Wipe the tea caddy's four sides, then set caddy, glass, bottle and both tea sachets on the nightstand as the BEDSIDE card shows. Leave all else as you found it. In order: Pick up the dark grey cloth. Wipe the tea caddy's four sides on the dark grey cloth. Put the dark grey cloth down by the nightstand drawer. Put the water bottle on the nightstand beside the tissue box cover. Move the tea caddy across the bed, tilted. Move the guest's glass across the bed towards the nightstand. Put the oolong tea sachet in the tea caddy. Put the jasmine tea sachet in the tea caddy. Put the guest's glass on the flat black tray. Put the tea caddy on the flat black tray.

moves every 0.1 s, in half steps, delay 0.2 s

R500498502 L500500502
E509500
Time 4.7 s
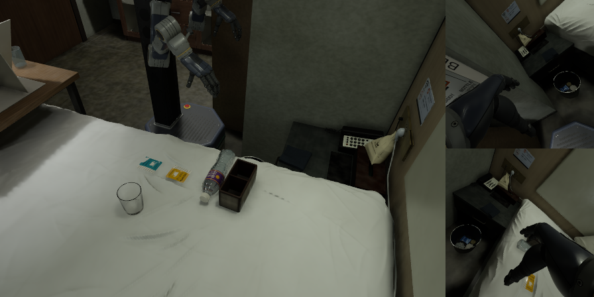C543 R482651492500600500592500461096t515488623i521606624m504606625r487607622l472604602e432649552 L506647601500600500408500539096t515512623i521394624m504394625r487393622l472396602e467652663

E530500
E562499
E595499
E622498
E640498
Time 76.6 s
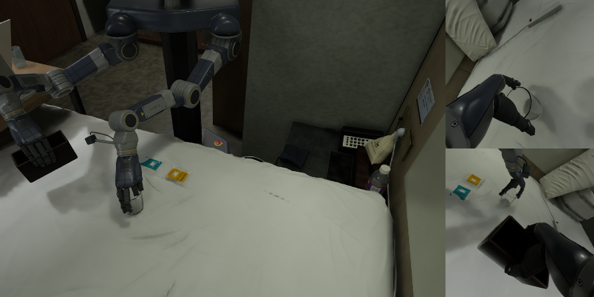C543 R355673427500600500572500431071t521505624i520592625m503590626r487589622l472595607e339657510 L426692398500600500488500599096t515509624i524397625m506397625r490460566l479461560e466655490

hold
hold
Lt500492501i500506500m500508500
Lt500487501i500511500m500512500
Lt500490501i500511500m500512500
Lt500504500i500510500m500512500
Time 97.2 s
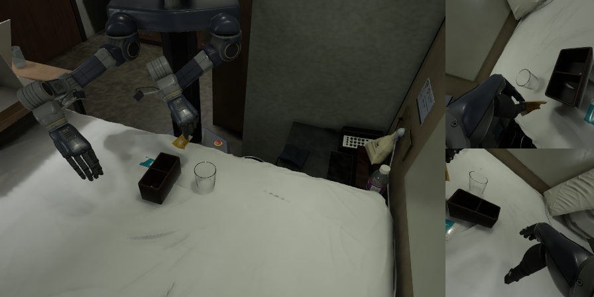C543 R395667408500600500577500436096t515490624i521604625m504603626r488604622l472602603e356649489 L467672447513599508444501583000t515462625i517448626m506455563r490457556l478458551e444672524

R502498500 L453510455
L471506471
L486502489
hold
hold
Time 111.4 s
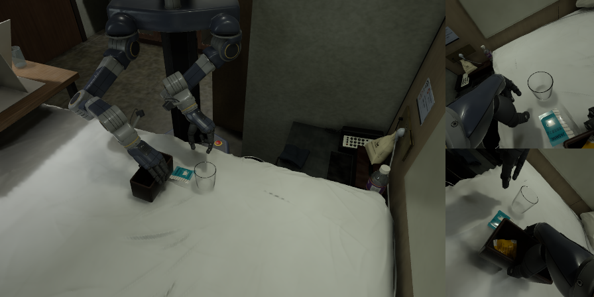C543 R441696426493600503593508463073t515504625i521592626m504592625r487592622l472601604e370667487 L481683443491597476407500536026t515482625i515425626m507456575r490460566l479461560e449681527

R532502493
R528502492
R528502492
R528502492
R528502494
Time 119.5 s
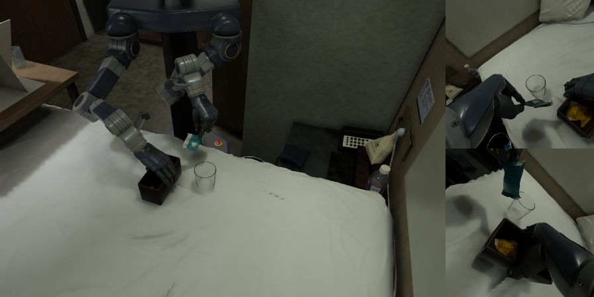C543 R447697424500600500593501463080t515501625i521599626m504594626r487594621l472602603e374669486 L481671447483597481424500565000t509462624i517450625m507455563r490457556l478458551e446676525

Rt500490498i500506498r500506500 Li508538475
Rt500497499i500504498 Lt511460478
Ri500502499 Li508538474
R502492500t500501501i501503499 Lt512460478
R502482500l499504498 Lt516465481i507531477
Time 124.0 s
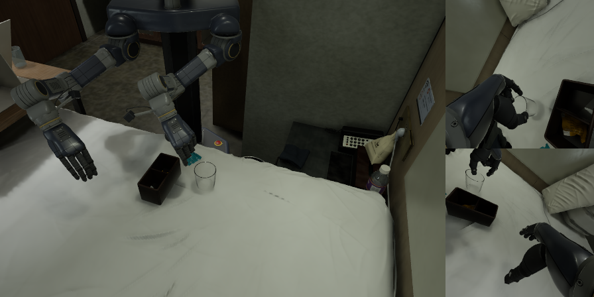C543 R395666407500600500577500436096t515490624i521603625m504604626r487604621l472602603e357649488 L471671421513599508445500584025t513481623i518426626m506457574r490460566l479461560e450660506

R563510522500488500500 L614498533494492507500i499501499
R565512522500488500500 L614500533492494507500t501499500i499501499
R563512522500488500500 L613500535492494508500e525506479
R563510520500488500500 L613500535494492509500e529496471
R563510520500488500500 L611500535494492509500e536494465
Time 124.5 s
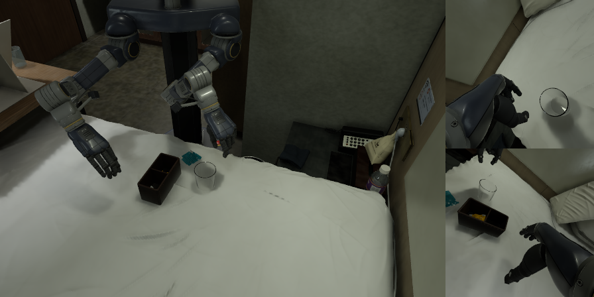C543 R410669412500600500583500444096t515490624i521603625m504604626r487604621l472602603e361653487 L501670429506600503440501580024t514480624i516426626m506457574r490460566l479461560e455666503

R563512522500488500500e520506492 L612500533492494507500e543492462
R561510521500488500500e520504492 L614498533492494507500e550486458
R561510521500488500500e525506489 L613500535492492508500e557482455
R563512522500488500500e527508490 L611502535494492509500e563480456
R559510521500488498500e527506490 L605500533494494507500e566478459
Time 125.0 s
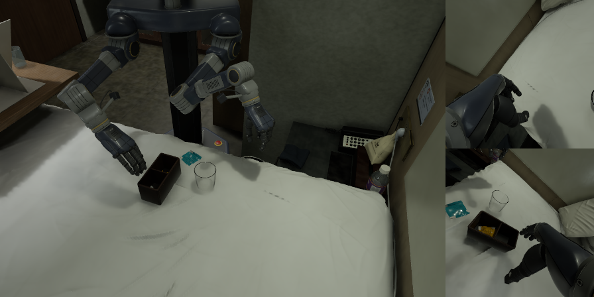C543 R427672417499600500589501454096t515490624i521603625m504604626r487604621l472602603e366655484 L532670437497600497435501576023t515480624i515426625m506457574r490460566l479461560e466664493

R551508517500490498500 L594498529492494507500
R538506514498494500500 L569498521495496505500
R523504509498496500500 L542500515498498502500
R509500504 L519498508498498500500
L503498503
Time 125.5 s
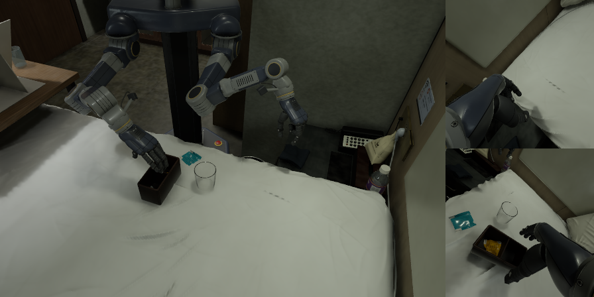C543 R442675421500600500593500462096t515490624i521603625m504604626r487604621l472602603e372657482 L558671444490599491431500572023t515480624i515426625m506457574r490460566l479461560e482658483

R500498502
L500500502500500500500
L500498502
hold
L498498502
R498500502 L498498502
hold
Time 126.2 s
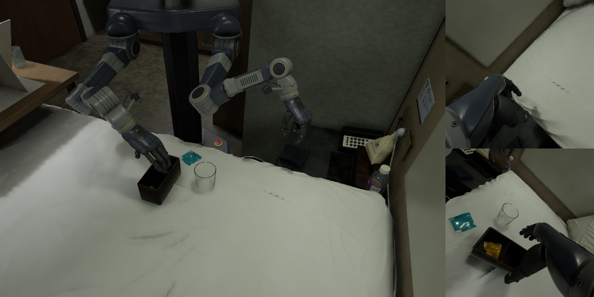C543 R443676421500600500593500463096t515490624i521603625m504604626r487604621l472602603e373657482 L560671445490599490430500572023t515480624i515426625m506457574r490460566l479461560e484658482

hold
R499500504m500499499
R505512507500498500500m500499500
R510526512
R517544518
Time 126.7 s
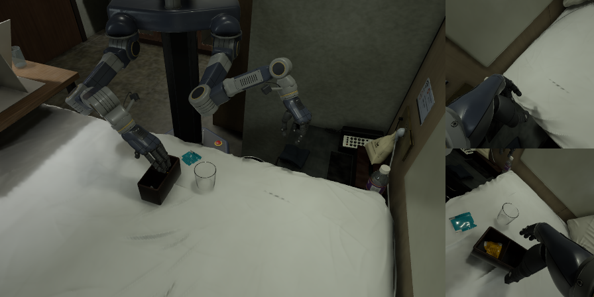C543 R443676422500600500593500463096t515490624i521603625m504603625r487604621l472602603e373657482 L560671445490599490430500572023t515480624i515426625m506457574r490460566l479461560e484658482

R518554518500498500500
R513552515
R505544507
R501540504e496516509
R500538502
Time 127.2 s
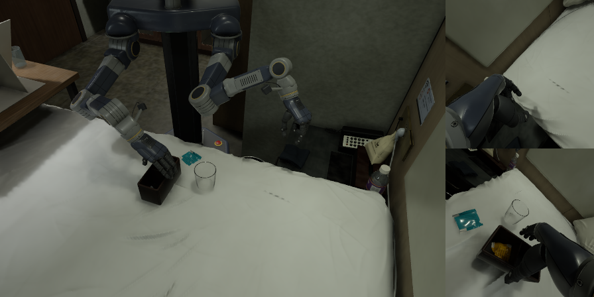C543 R447689425500600500594500465096t515490624i521603625m504603625r487604621l472602603e373665484 L560671445490599490430500572023t515480624i515426625m506457574r490460566l479461560e484658482

R500530502
R498518502
R498508502
R500502502
hold
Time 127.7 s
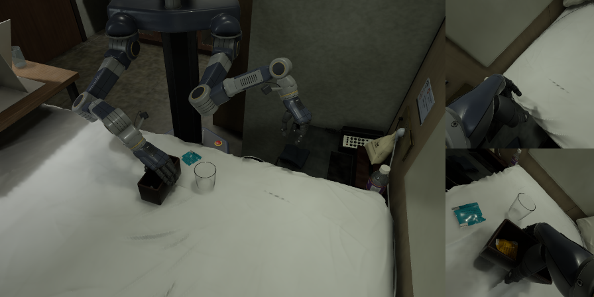C543 R447697425500600500594500465096t515490624i521603625m504603626r487604621l472602603e373669487 L560671445490599490430500572023t515480624i515426625m506457574r490460566l479461560e484658482

Ri500499501
Rt500506501i500497501m500496500r500495500l500499501
Rt500514501i500497501m500489500r500487500l500493504
Rt500503501i500501500m500489500r500487500l500492504
Rt500498500m500489500r500488500l500490504
Rt500507501i500497501m500501500r500502500l500501499
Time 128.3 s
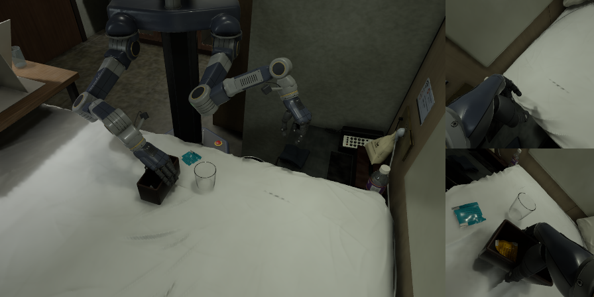C543 R447697425500600500594500465090t515495624i521602625m504598626r487598621l472600604e373669487 L560671445490599490430500572023t515480624i515426625m506457574r490460566l479461560e484658482

Rt501530501i499488503m500499500r500505500
Rt501546498i499480504m500494500l500503499
Rt502543495i499477503m500490499r500499500l500498501
Rt502538496i499476504m500489499r501494500
Rl500499500
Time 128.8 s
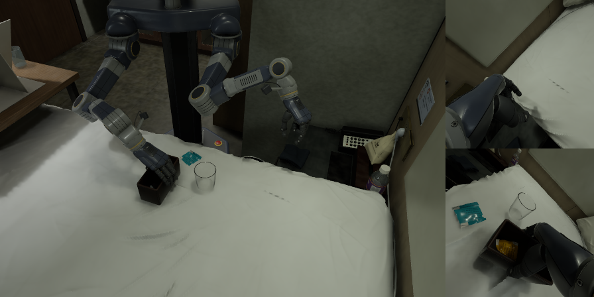C543 R447697425500600500594500465078t515503625i521602626m504592626r487595621l472598605e373669487 L560671445490599490430500572023t515480624i515426625m506457574r490460566l479461560e484658482

R500498502t502539495i500481503m501489499r500502500l500498501
R500488502r500504500
R500476502
R499456506500502500500i499477503m500491499r500497500
R497444516500508500500r500494501l500501500
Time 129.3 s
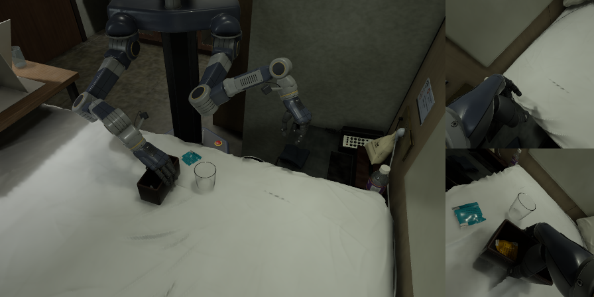C543 R447696425500600500594500465078t515503625i522601626m504591626r488594622l472597606e373669487 L560671445490599490430500572023t515480624i515426625m506457574r490460566l479461560e484658482

R491452539500520502500i499480503
R487470567500530502500m500493499r500503500
R480488592502542502500l501497501e453522535
R477498606503550503500e457526540
R478504608503552503500r500495500l500497501e469530538
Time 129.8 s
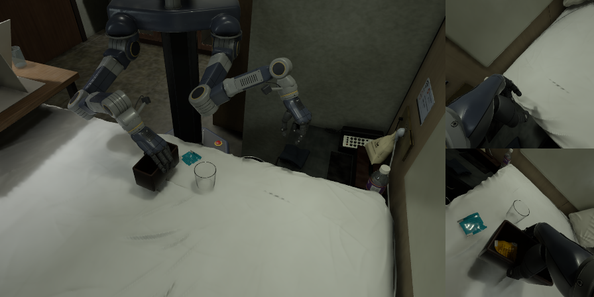C543 R445686433499600500588501452078t515501625i522600626m504589626r488591622l472598606e368668488 L560671445490599490430500572023t515480624i515426625m506457574r490460566l479461560e484658482

R480506600502548502500e481526531
R486504575502536502500r500497500e490516516
R491502549502522500500r500504500l501500500
R495500523502510500500
hold
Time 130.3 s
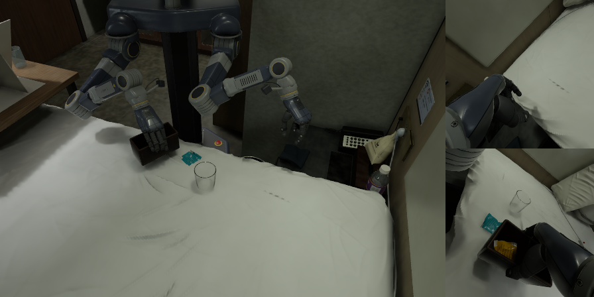C543 R440687459498600502560502420078t517501625i521599626m504589625r488590622l472596607e360675497 L560671445490599490430500572023t515480624i515426625m506457574r490460566l479461560e484658482

R500498502502500502500t500542496r500497500l500499501
Rr500495500
Rr500497500l500499500
R500500502t502542496r500504500l500501499
R500518502500502500500
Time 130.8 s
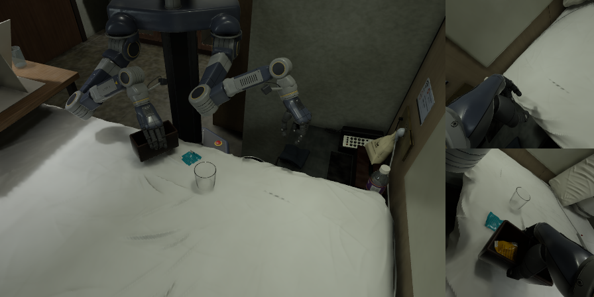C543 R439687462498600503556504417078t514501625i522599626m504589625r488591622l473596606e360675498 L560671445490599490430500572023t515480624i515426625m506457574r490460566l479461560e484658482

R500534500498502500500
R500538500498502500500t504542496r500495500l500499501
R500534498
R506524493
R508514490t504542496r500504500l500499500
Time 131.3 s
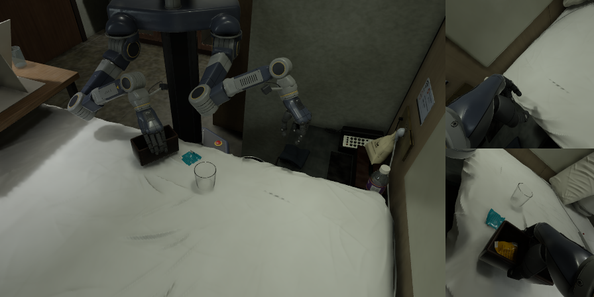C543 R439693462498600502555503416078t513501625i522599626m504589625r488593622l473597606e360679501 L560671445490599490430500572023t515480624i515426625m506457574r490460566l479461560e484658482

R514506483
R518504475
R521504472t504542496i499482503m500494500r500495500l500499501
R521504472e513488478 L500500500
R520504474e513488480
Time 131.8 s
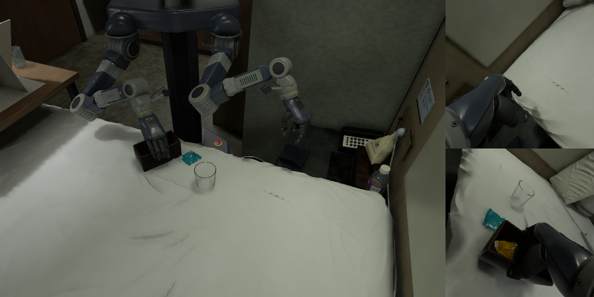C543 R442697458498600502555503416078t514501625i522599626m504589625r488594622l473596606e362680501 L560671445490599490430500572023t515480624i515426625m506457574r490460566l479461560e484658482

R518504473r500504500e516490481
R519504471e516492483
R520504474e518492483
R520504474r500496500l500498501e518492483
R520502474e518490482
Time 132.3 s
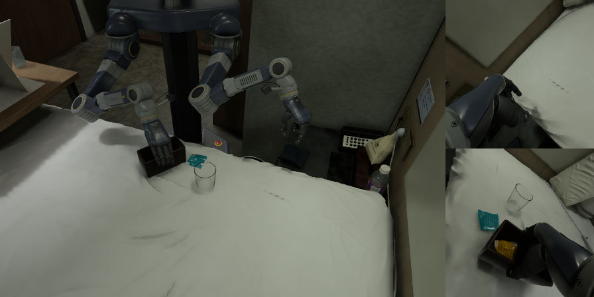C543 R447697450498600502555502416078t516501625i521599626m504589625r488593622l472597606e366677495 L560671445490599490430500572023t515480624i515426625m506457574r490460566l479461560e484658483

R517494479e516488483
R512486484r500504500e512486484
R506474493e507486487
R502468500e505484489
R502478502t502542496r500496500l501498501e501492494
